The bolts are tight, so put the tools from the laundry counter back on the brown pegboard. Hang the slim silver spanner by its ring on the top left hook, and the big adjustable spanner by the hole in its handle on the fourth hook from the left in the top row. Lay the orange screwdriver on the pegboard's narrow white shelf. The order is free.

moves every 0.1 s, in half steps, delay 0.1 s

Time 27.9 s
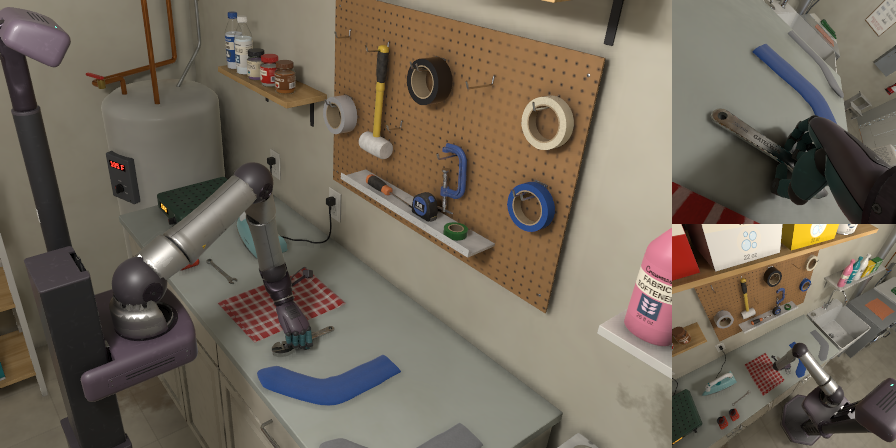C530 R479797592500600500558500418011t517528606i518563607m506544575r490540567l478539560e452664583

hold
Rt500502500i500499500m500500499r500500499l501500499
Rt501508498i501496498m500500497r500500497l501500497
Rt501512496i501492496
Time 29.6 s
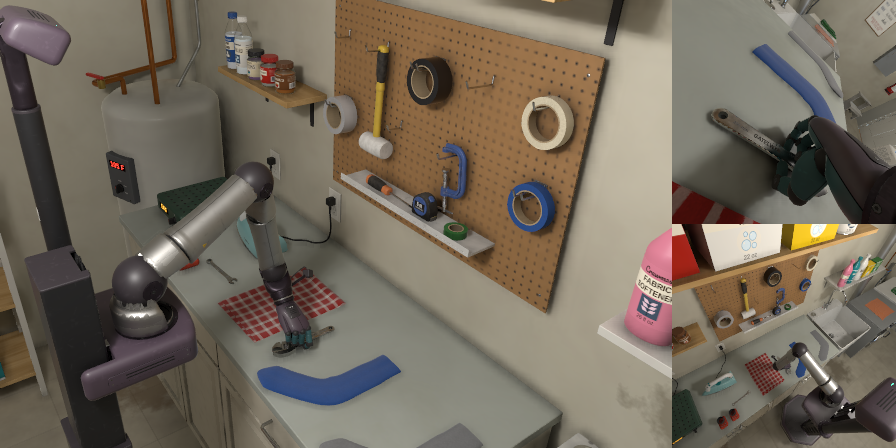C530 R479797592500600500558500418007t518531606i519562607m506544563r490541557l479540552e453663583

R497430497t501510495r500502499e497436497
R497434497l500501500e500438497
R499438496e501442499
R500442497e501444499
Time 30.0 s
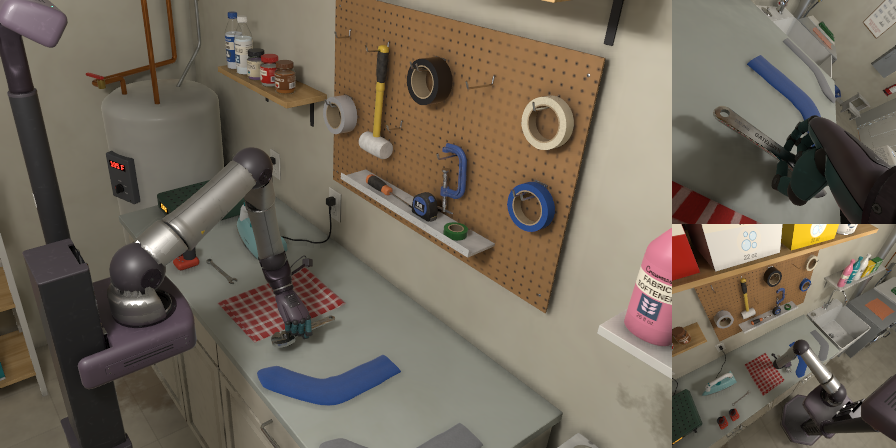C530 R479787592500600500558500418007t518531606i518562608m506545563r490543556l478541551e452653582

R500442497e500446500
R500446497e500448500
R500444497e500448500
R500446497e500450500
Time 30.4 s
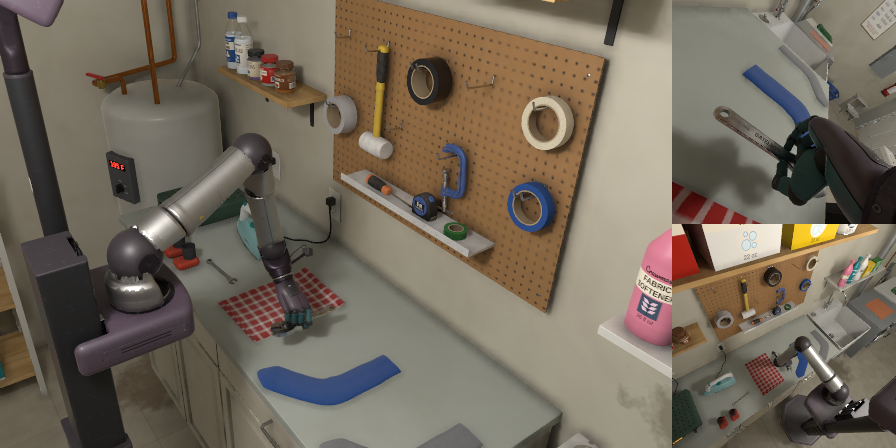C530 R479777592500600500558500418007t518531606i518562608m506545563r490543556l478542551e452644582

R500446497e500450500
R500450497e501452501
R500456497e504458504
R500470497
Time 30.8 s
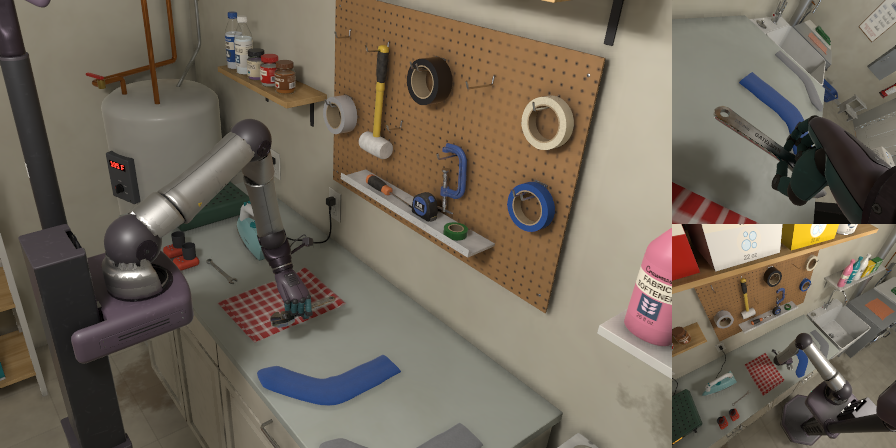C530 R479769592500600500558500418007t518531606i518562608m506545563r490543556l478542551e452635582

hold
hold
hold
R500472497
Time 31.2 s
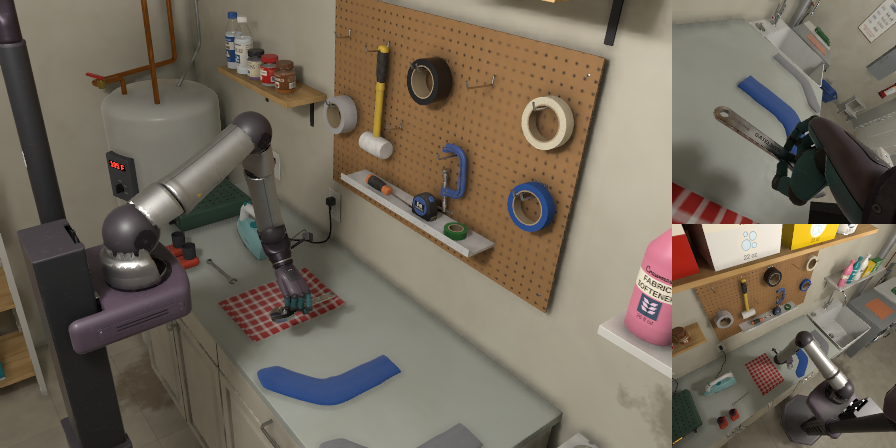C530 R479766592500600500558500418007t518531606i518562608m506545563r490543556l478542551e452632583

R502446496501500499500
R506412492503500494500
R513390488503500494500e480412456
R522374482504500493500e476402443
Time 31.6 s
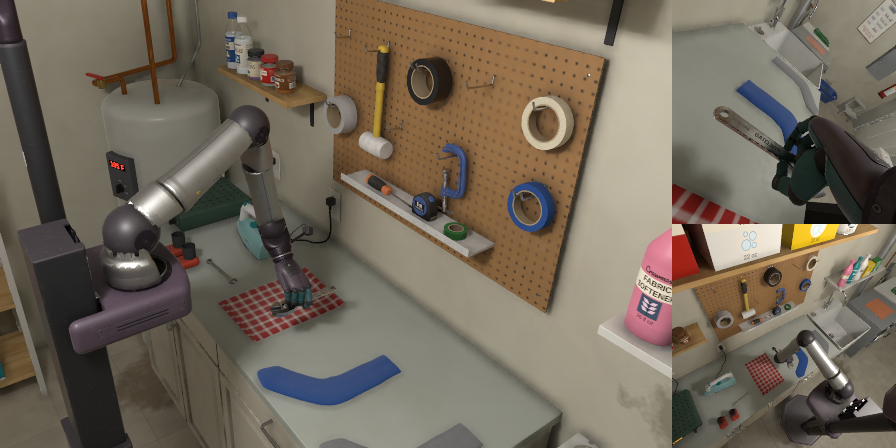C530 R479759592501600501558500418007t518531606i518562608m506545563r490543556l478542551e451626581

R530368479506500492500e473400431
R537364475506500492500e468404429
R543364473506502489500e462410426
R549364470506502489500e459416423
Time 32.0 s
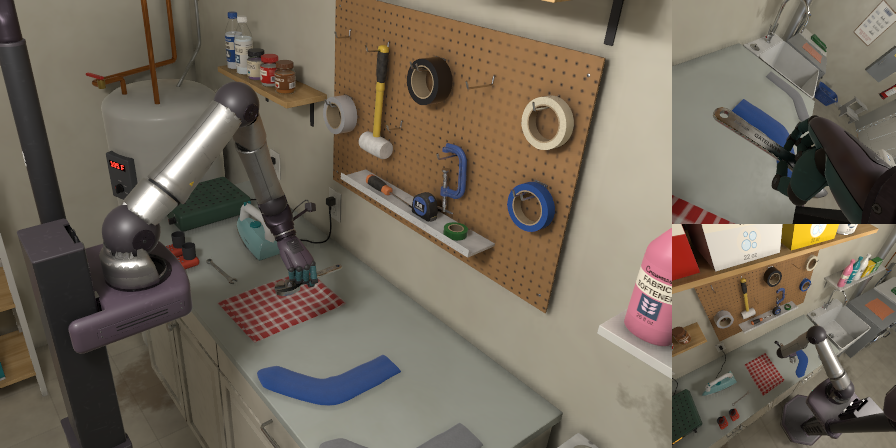C530 R484739589505600504558500419007t518531606i518562608m506545563r490543556l478542551e446609571

R552366467506502489500
R553366466506500489500t500509496i502488494
R555368465507500487500
R555368465507500487500
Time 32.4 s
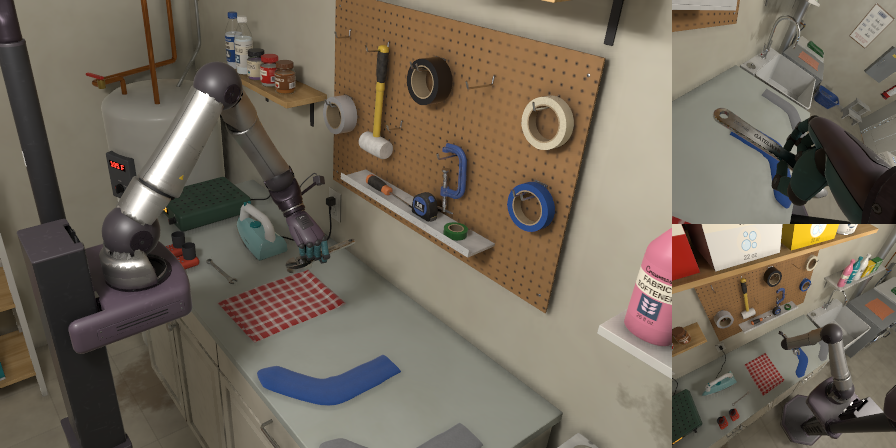C530 R492717585512599507557499418007t518531606i518562608m506545563r490543556l478542551e439596558

R556366466507500487500
R556366466507500487500
R555366467507502487500
R555366467507502487500e453468445
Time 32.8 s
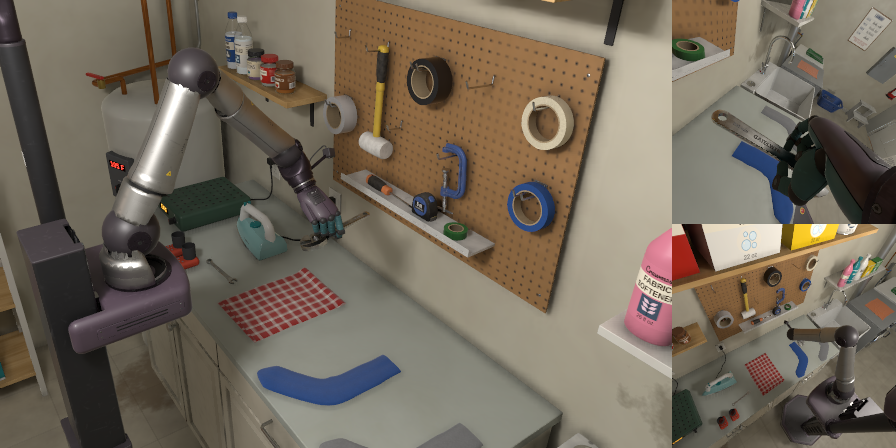C530 R502695580518598511557499418007t517531606i518562608m506545563r490543556l478542551e430587547

R555366467509502486500e456474448
R555368465509500486500
R555368465507500487500
R555366465507500487500
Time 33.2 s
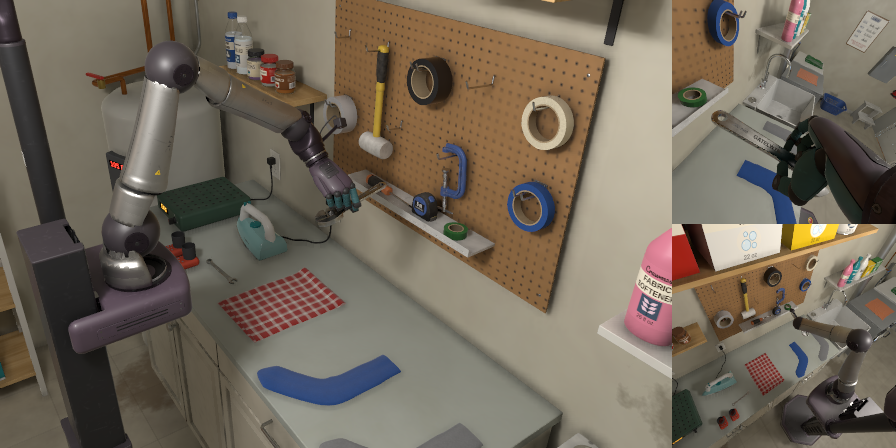C530 R511674575525595515556498417007t517531606i518562608m506545563r490543556l478542551e422582538

R555366467507500487500
R556366466507500487500
R555366467507500487500
R555368467506500489500
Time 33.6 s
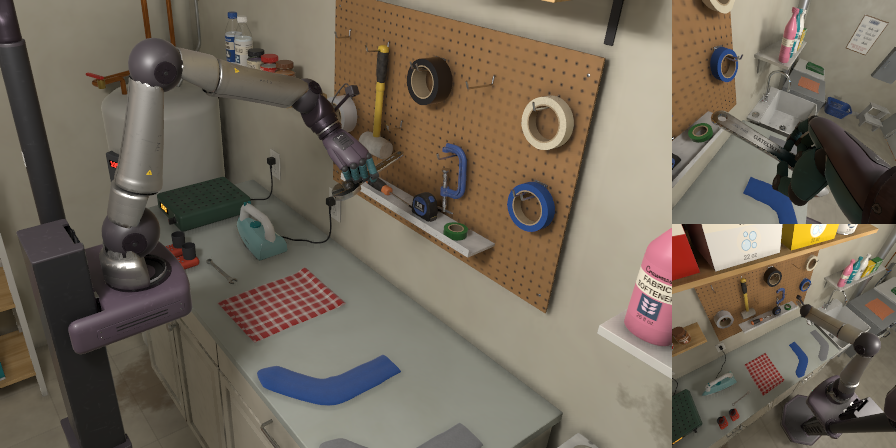C530 R521652570532593519556498417007t517531606i518562608m506545563r490543556l478542551e417580534

R555368467506502489500
R559374472504502490500
R563380479506500492500
R568392490506500492500
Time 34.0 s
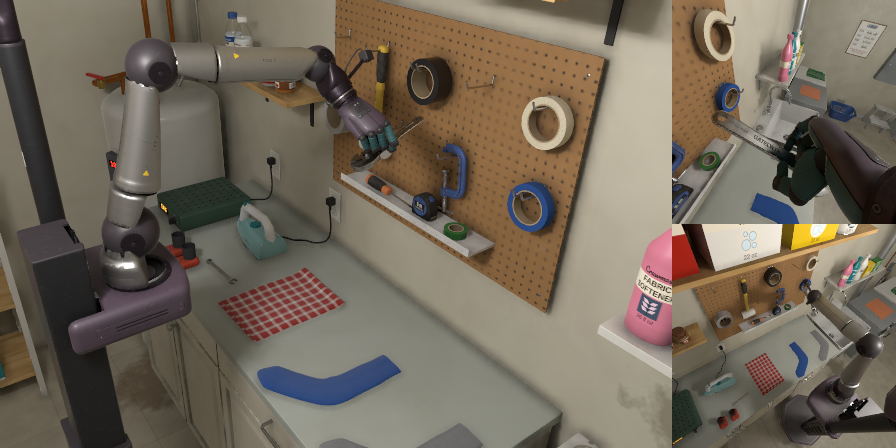C530 R531631565537590522556497417007t517531606i518562608m506545563r490543556l478542551e417580532

R572406500504500493500
R576422513
R577438523e590540528
R573458533
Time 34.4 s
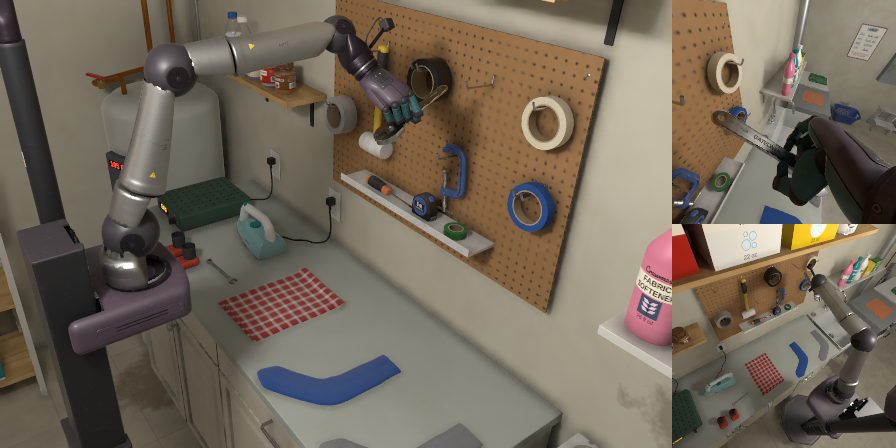C530 R543615565540588524555498417007t517531606i518562608m506545563r490543556l478542551e426583535

R561474533
R541486522
hold
hold
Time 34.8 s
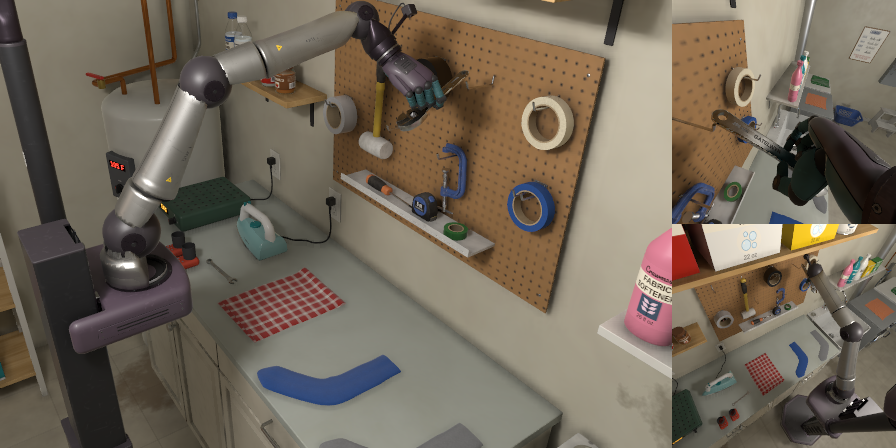C530 R554610571540588524555497417007t517531606i518562608m506545563r490543556l478542551e439590540

hold
hold
hold
hold
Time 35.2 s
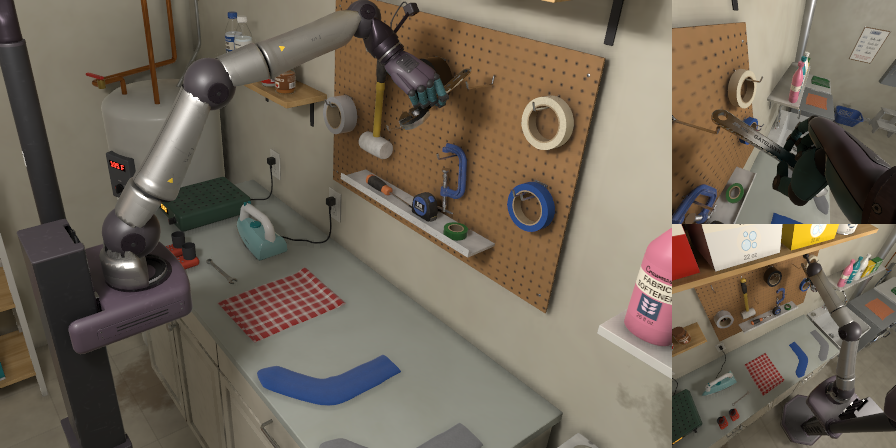C530 R554609571541588524555497417007t517531606i518562608m506545563r490543556l478542551e440590541

Re494500517
Re488500528
Re485500536
Re488502536
